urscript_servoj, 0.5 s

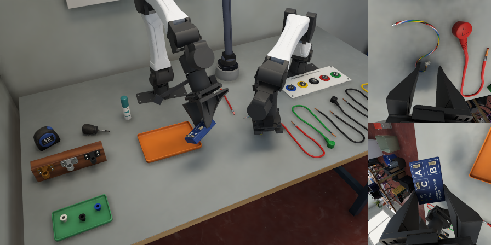R joints 11 -12 118 37 83 -98, 426 -250 158, 56 24 -80, -74 -29 -61, 54. L joints 45 48 61 71 98 26, 362 -2 15, 10 10 -99, 32 94 12, 37. Camera 1023 -448 751, -71 17 -68, 26 97 -2
servoj([0.1953, -0.2165, 2.0657, 0.6518, 1.4473, -1.7110]) # right
rq_move(71) # right
servoj([0.7941, 0.8312, 1.0698, 1.2401, 1.7092, 0.4617]) # left
rq_move(129) # left

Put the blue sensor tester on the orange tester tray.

rq_move(105) # right
servoj([0.6430, 0.6073, 1.4259, 0.9462, 1.3658, 0.3852]) # left
rq_move(196) # left
